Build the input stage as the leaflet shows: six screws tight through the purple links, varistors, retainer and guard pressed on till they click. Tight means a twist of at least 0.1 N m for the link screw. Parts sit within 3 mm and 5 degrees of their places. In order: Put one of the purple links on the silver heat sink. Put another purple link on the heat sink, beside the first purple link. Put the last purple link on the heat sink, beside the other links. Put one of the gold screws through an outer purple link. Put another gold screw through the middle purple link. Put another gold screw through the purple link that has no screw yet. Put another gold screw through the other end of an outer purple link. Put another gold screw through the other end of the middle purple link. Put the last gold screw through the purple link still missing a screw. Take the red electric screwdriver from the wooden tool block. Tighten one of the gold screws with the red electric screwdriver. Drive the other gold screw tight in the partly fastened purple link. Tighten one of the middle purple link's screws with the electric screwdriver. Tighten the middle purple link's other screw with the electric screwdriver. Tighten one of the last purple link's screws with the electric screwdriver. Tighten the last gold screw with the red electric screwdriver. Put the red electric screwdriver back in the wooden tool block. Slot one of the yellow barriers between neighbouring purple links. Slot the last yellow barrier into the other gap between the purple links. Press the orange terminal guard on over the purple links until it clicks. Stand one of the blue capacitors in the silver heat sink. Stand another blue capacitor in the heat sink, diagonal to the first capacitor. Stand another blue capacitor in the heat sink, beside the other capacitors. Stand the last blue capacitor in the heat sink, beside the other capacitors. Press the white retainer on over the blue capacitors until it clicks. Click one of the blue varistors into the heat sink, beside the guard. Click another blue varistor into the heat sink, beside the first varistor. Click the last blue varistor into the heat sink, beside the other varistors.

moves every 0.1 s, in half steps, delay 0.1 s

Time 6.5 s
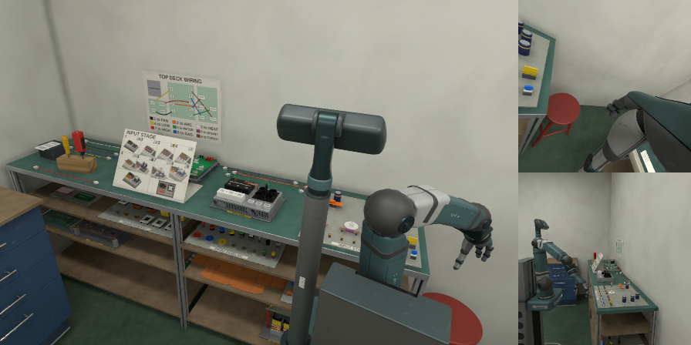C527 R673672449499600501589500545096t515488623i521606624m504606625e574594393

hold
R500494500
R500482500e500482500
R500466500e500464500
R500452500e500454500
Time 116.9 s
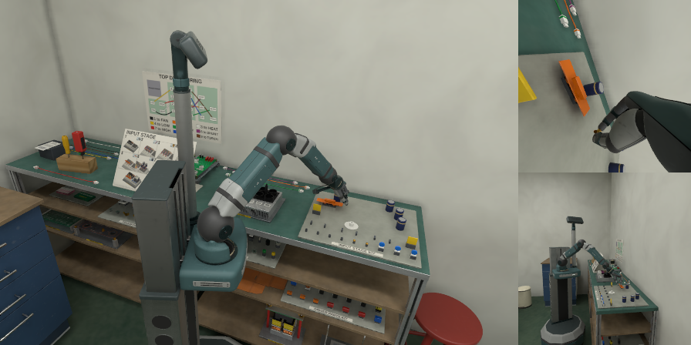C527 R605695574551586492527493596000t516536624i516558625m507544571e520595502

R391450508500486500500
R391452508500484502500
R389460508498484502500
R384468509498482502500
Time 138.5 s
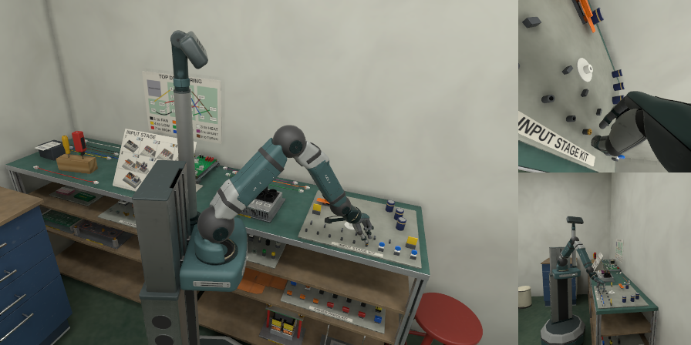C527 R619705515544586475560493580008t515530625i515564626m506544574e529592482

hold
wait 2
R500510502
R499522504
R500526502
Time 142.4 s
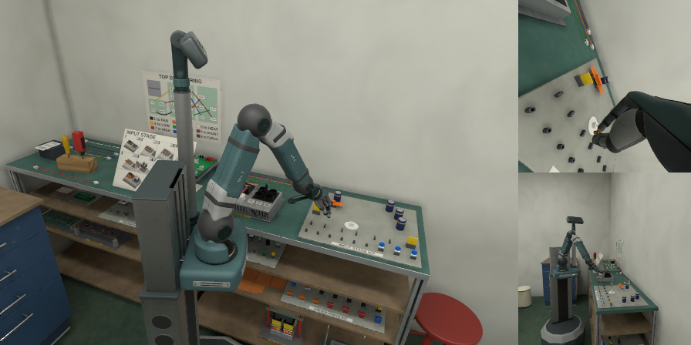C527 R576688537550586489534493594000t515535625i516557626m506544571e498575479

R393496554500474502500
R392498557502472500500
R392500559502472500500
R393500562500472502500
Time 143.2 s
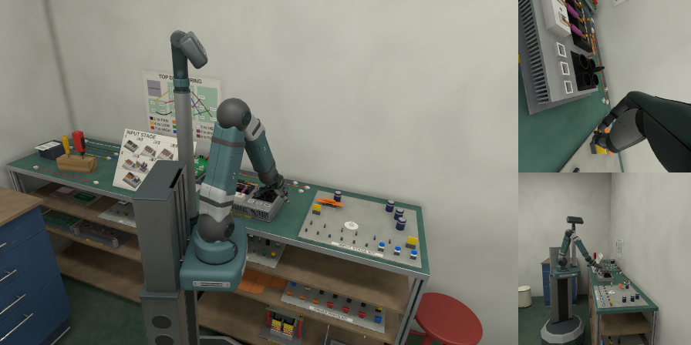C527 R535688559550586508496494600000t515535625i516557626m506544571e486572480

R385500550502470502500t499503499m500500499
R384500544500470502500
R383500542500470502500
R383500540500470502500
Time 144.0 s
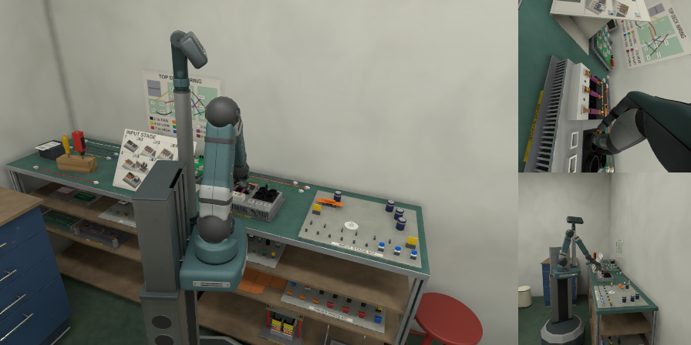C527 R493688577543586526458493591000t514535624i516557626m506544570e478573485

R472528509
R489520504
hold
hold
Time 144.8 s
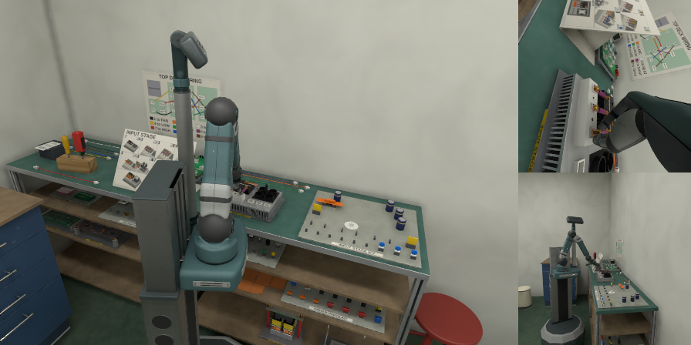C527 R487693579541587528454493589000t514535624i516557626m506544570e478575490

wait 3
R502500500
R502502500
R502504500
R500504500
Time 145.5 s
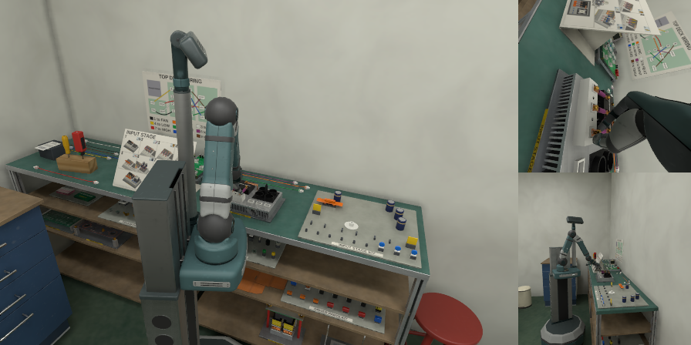C527 R487693579542587528455493589000t514535624i516557626m506544570e478575490

R500504500
R498504500
R500504500
hold
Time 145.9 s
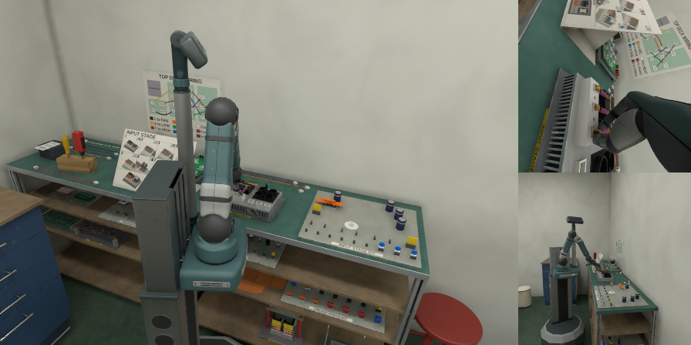C527 R487694579542587528455493589000t514535624i516557626m506544570e478575491

hold
hold
hold
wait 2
Rt501502500i500498500
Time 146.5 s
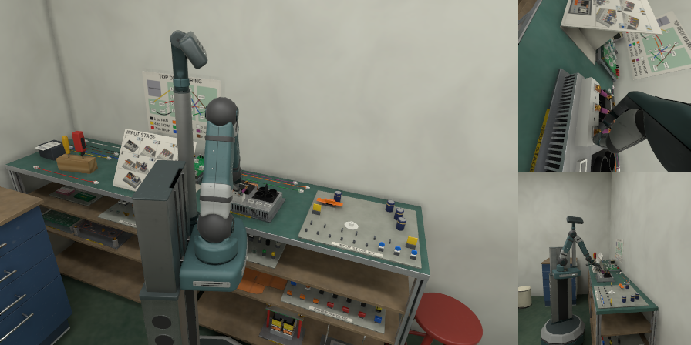C527 R487694579542587528455493589000t514535624i516557626m506544570e478575491

Rt500499500i500499500
Rt500498500i500502500
Rt500495500i500504500
Rt500494500i499507499m500500501
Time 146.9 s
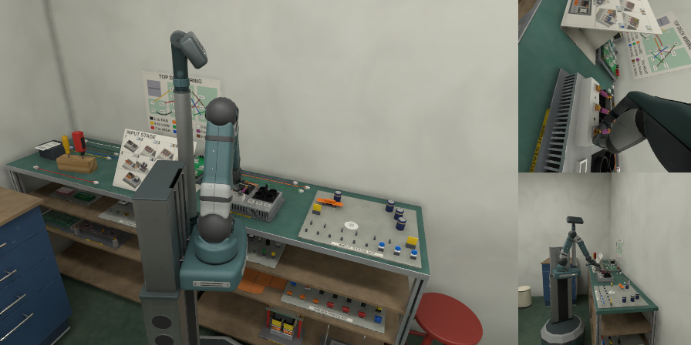C527 R487694579542587528455493589003t514533624i516559626m506544570e478575491

Rm500500502
Rt501499500i500503500m500500502
Rm500500502
Ri500499500m500500502
Rt500501500
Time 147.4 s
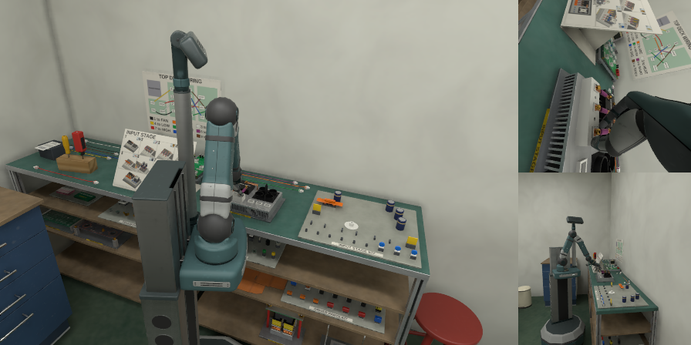C527 R487694579542587528455493589008t515530625i515563626m507544574e478575491

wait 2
R500480500
R500462500
R498454498
R500462498
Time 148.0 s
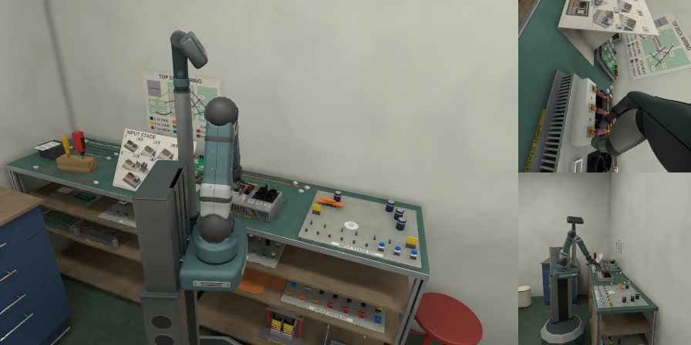C527 R487690579542587528455493589008t515530625i515563626m507544574e477573486

R500478500
hold
hold
hold
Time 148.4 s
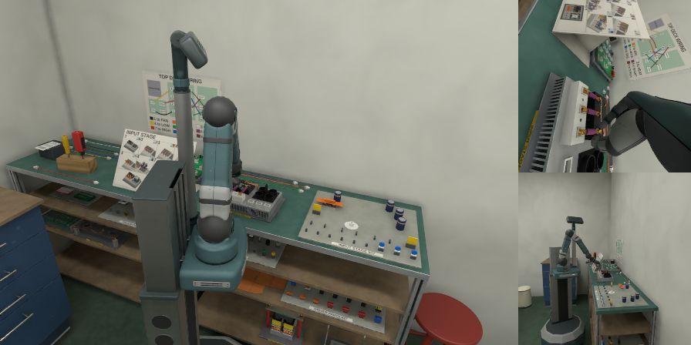C527 R487686579541587528454493589008t515530625i515563626m507544574e477573483

Rt500499500i500502500m500500501
Rt500490502i500513502m499501510
Rt500475502i502526502m498509532
Rt500465499i504532500m498541547
Rt500467497i507529497m499554540
Ri506518496m502547518
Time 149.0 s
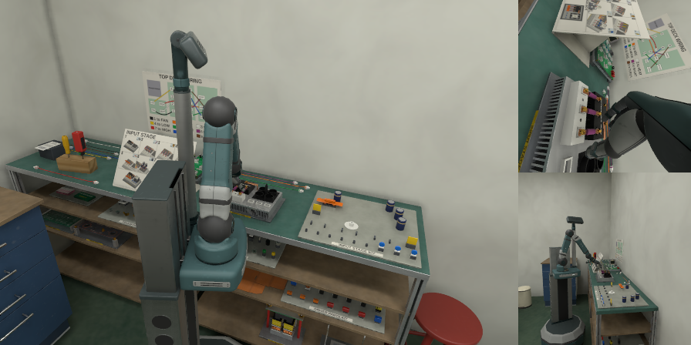C527 R487686579541587528455493589061t515503626i518593627m504565617e477573483

Ri505509498m502527502
Rm502514499
hold
hold
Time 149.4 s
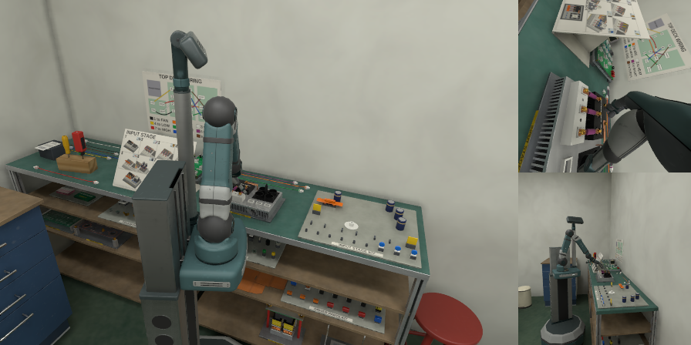C527 R487686579541587528455493589096t515488623i524605624m506605625e477573483

R490480533500498500500t500508501i500494501m500495500
R480462567498496502500t500515501i500485501m500488500
R471450592495496503500m500488500
R466448595495496505500t500506500i500496500m500490500
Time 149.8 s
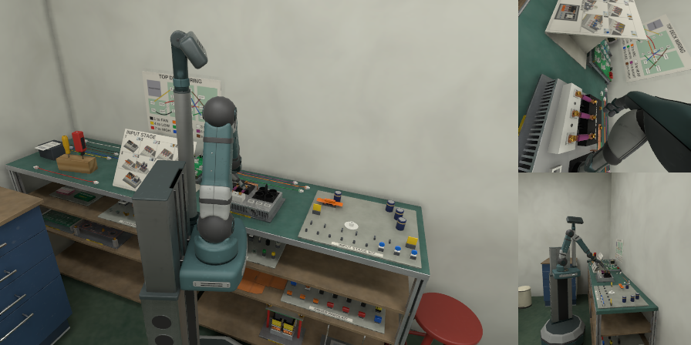C527 R484681587540587528453494588083t515498624i524595626m507598625e477574487

R464442599495496505500t500502500i500498500m500495500
R462442599495496503500i500499500
R463444601495496503500
R461444601495498503500
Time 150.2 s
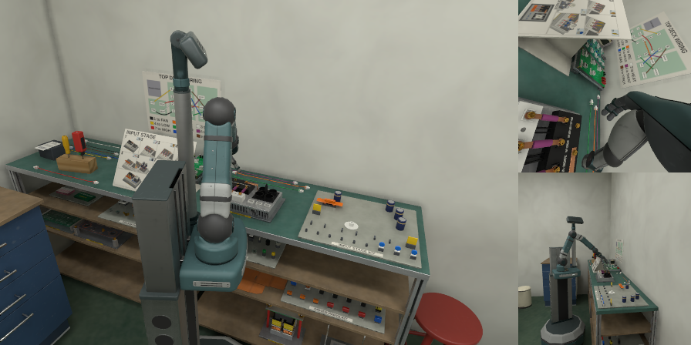C527 R478670607537589525451496587074t515502624i524591625m507591625e475577497

R464444599495498505500
R464444599
R463444601497498504500
R464444599495498503500
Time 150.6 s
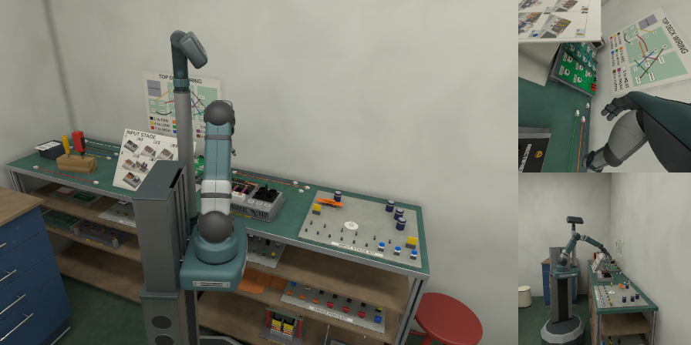C527 R470658628534591522450498586073t515503624i524591625m507591625e473586511

R467450590
R473458572499500504500
R484474542
R493488515
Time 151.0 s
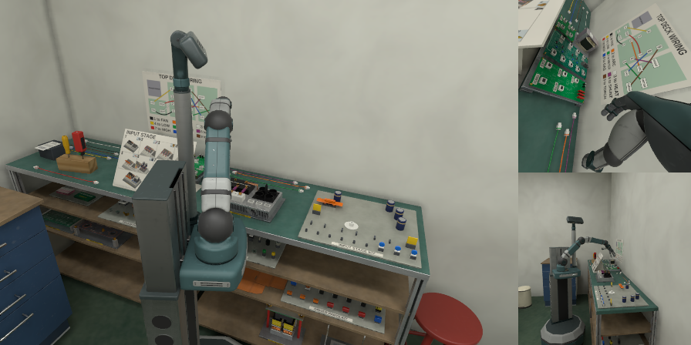C527 R464649644532593519450500586073t515503624i524591625m507591625e471597523

hold
hold
hold
hold
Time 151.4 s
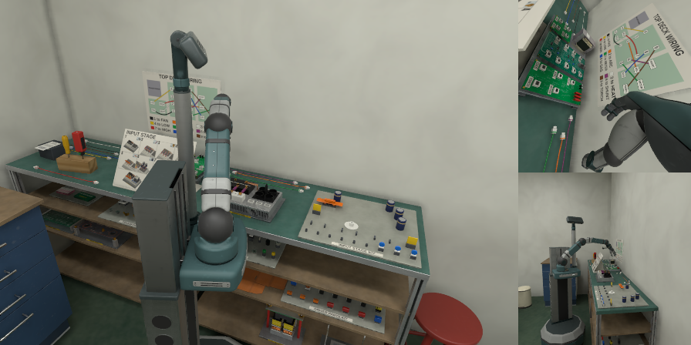C527 R464649645532593519449500586073t515503624i524591625m507591625e471597523

R502498500 B498500499
B492500494
B483500486
B474501478
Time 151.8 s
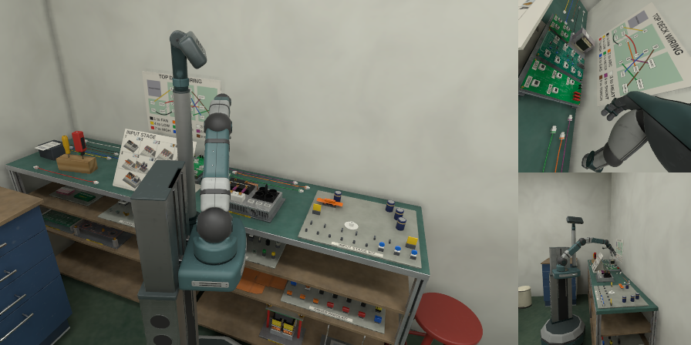C527 R465649645532593519451499587073t515503624i524591625m507591625e469597523

R500500498 B465501471
B457501465
B449502459
B442502451
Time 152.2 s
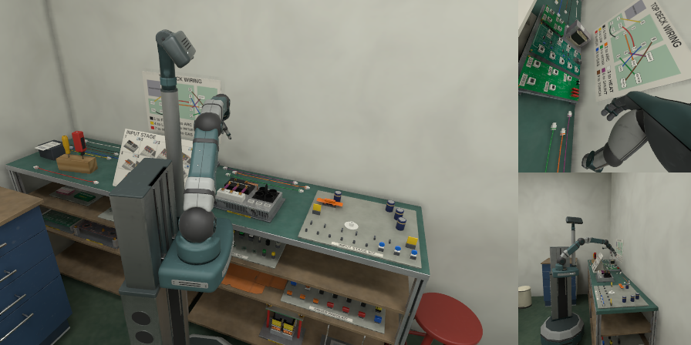C527 R466649645534593516460499592073t515503624i524591625m507591625e459597523

R502500500 B436503447
B432503443
R502500500498500500500 B429504440
B427504438
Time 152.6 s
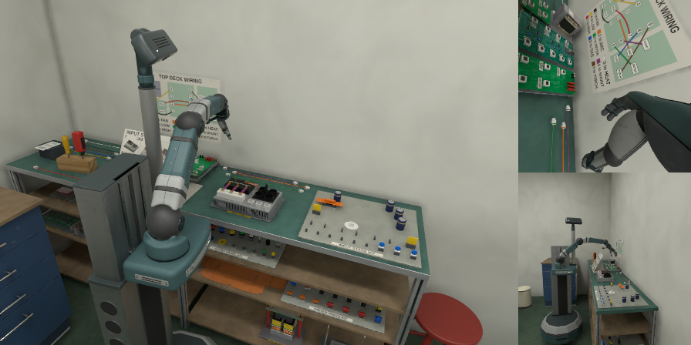C527 R468649643536593510475500597073t515503624i524591625m507591625e441597525

R502500500500500500500 B425505437
B426505438
B427504439
B430504443
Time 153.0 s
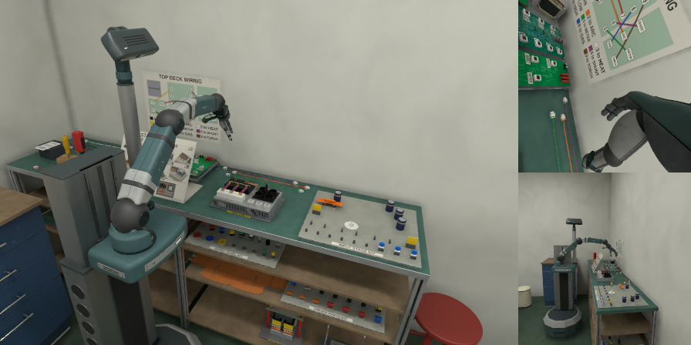C527 R471649642537593503493500600073t515503624i524591625m507591625e423597530

R500500500 B432504444
B437504448
B443503454
R500500500 B451502460
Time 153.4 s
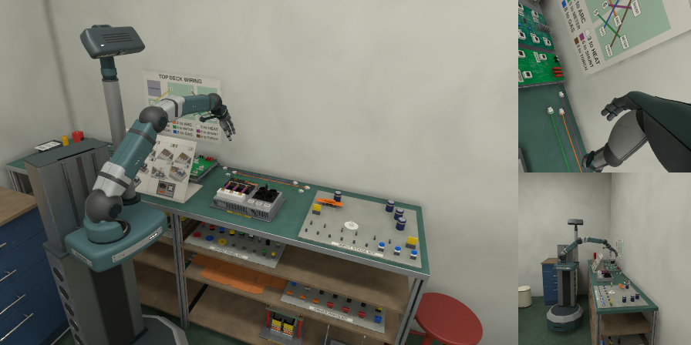C527 R472649640538593497508500600073t515503624i524591625m507591625e408597537

B458502466
B466502471
B475501479
R500500500 B484501489
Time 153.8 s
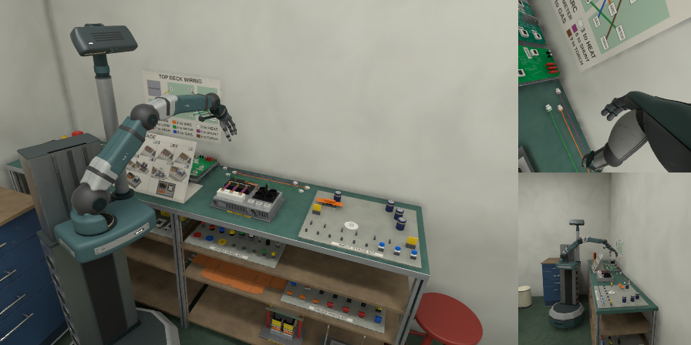C527 R473649639537593494517500599073t515503624i524591625m507591625e400597542

R498500501
B499501502
B501501509
B500501517
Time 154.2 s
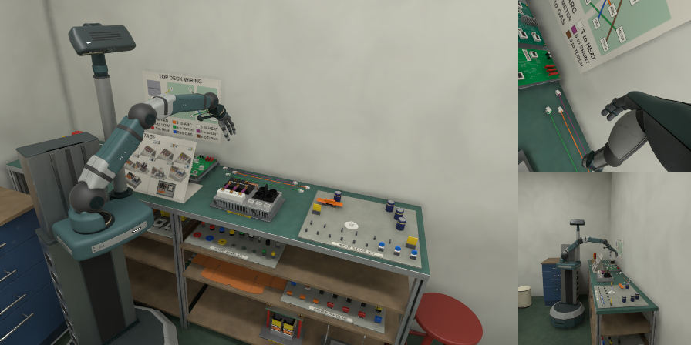C527 R470649641537593494516500599073t515503624i524591625m507591625e398597543

B500501527
R496500502 B500501537
B500501546
B500501553
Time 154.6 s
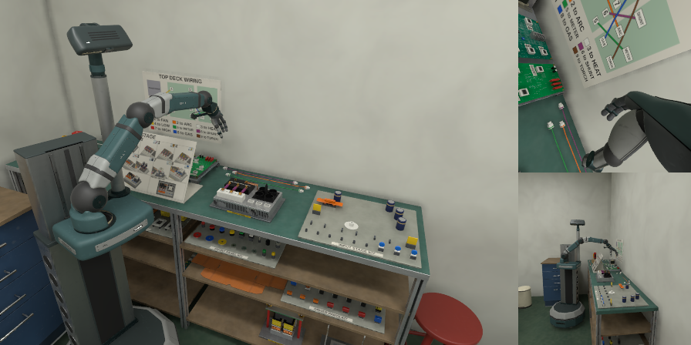C527 R456649653537593498506500600073t515503624i524591625m507591625e394597548

R498498501 B500501560
B500501566
B500501572
R498500501 B500501577
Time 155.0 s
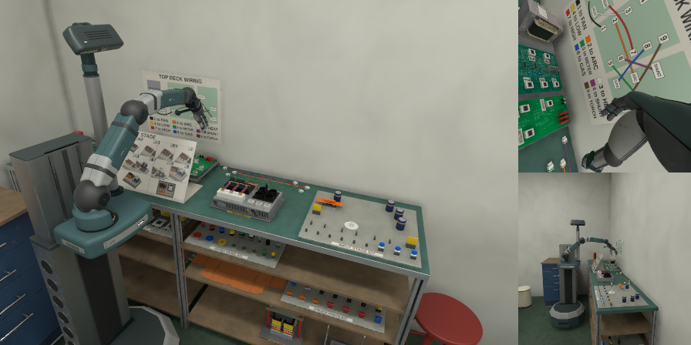C527 R426649669537593505488500599073t515503624i524591625m507591625e385597555

B499501581
B499501584
B499501586
B500501588
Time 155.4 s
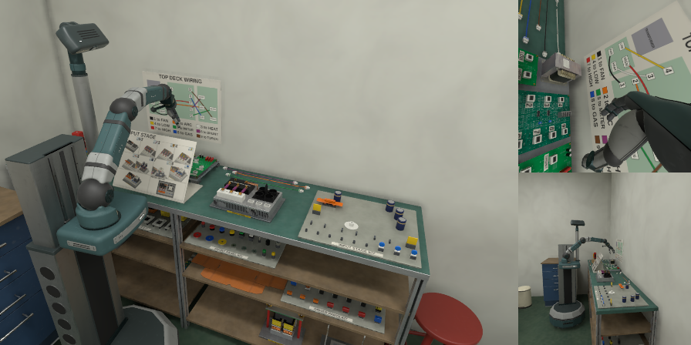C527 R385649683535593513465500594073t515503624i524591625m507591625e371597562

B499501588
B499501588
B499501587
B499501586
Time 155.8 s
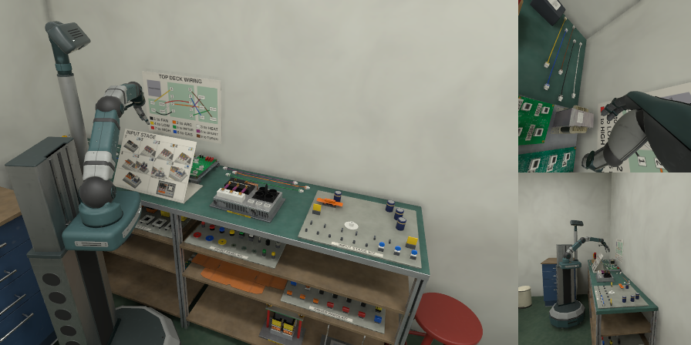C527 R339649685530593522443500582073t515503624i524591625m507591625e356597565

B499501582
B499501578
B499501573
B499501567
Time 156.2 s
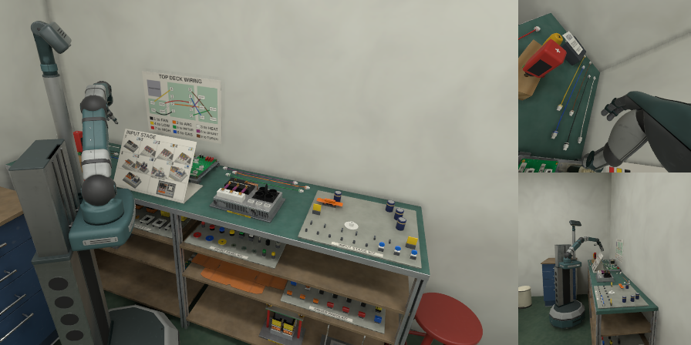C527 R299649678525593528426500567073t515503624i524591625m507591625e342597564

B499501562
B499501555
B499502548
R501500498 B499502540
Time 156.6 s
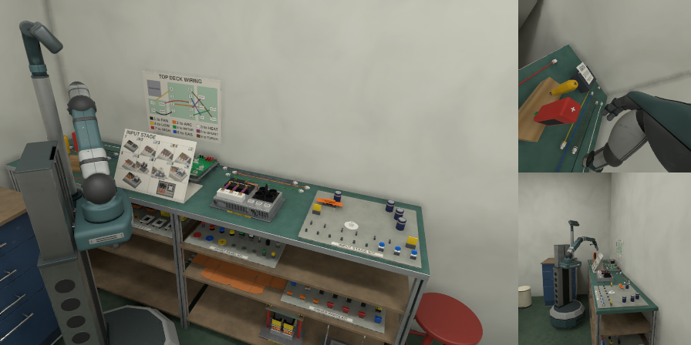C527 R271649667520593531416500554073t515503624i524591625m507591625e332597562

R503500500 B499502532
B499502523
B499502514
R502500501
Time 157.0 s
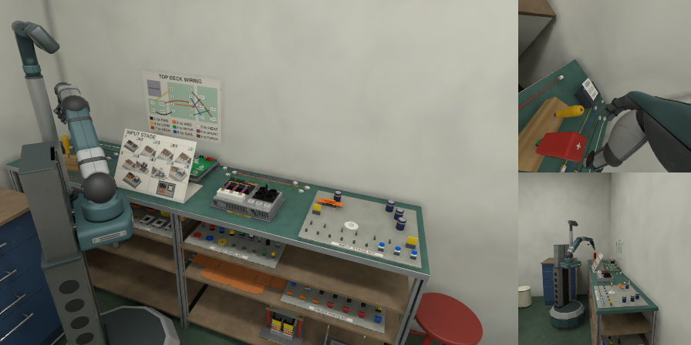C527 R259649661518593533412500548073t515503624i524591625m507591625e328597561

hold
hold
hold
B500500500
hold
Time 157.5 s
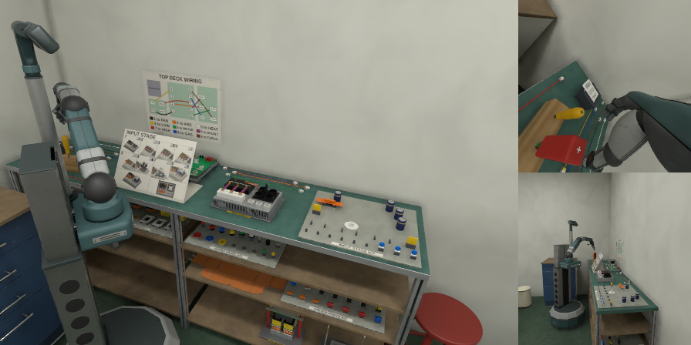C527 R259649661518593533412500548073t515503624i524591625m507591625e328597561

hold
hold
hold
hold
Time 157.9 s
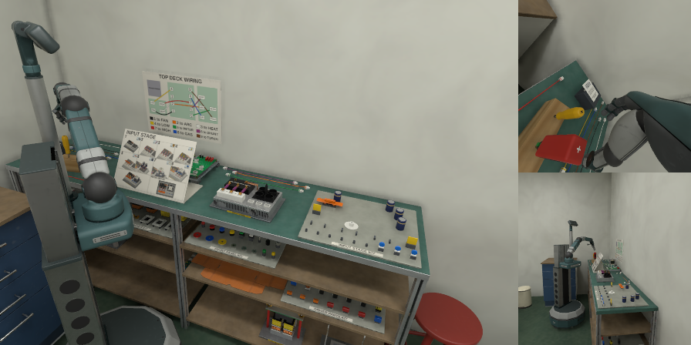C527 R259649661518593533412500548073t515503624i524591625m507591625e328597561

hold
hold
hold
hold
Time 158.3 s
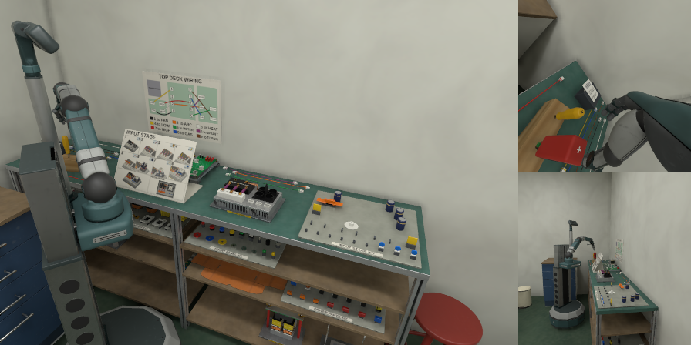C527 R259649661518593533412500548073t515503624i524591625m507591625e328597561

R515512498500502500500
R531524495500504500500
R538528493500504500500
R531526495500504500500
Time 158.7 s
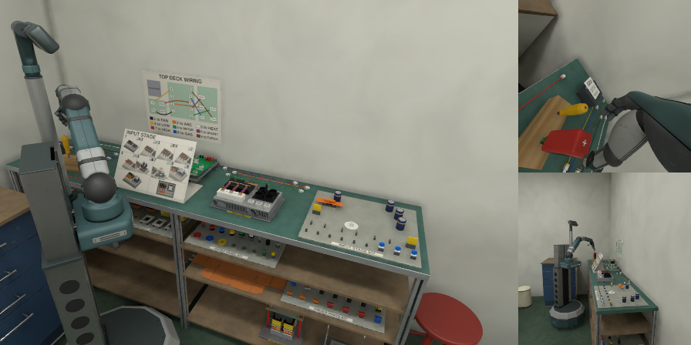C527 R264653661518593533413500550073t515503624i524591625m507591625e330594559

R518516497
hold
hold
R501500498
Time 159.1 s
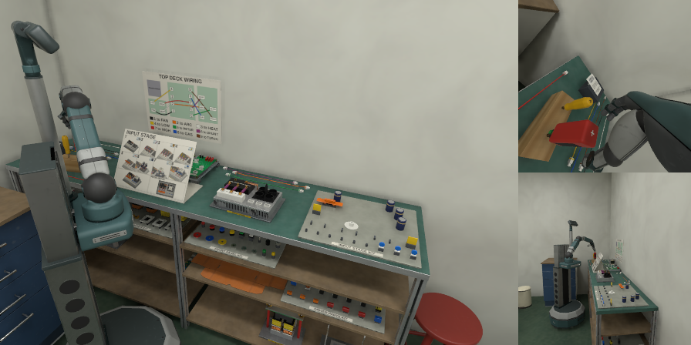C527 R266655660519593532414500551073t515503624i524591625m507591625e331593558

hold
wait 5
R499506502
R499514504
R499520504
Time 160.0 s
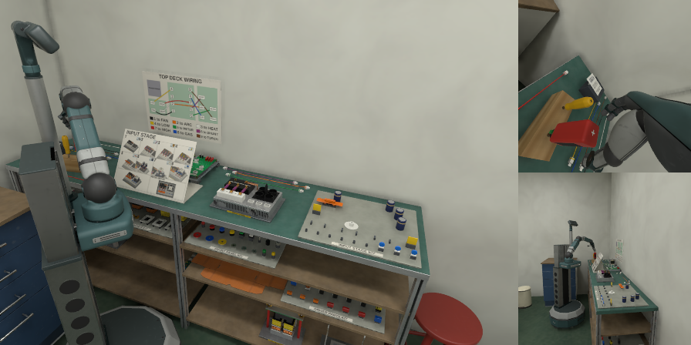C527 R266656661519593532414500551073t515503624i524591625m507591625e331594559

R500522503
R500526500
R500530500
R500532500
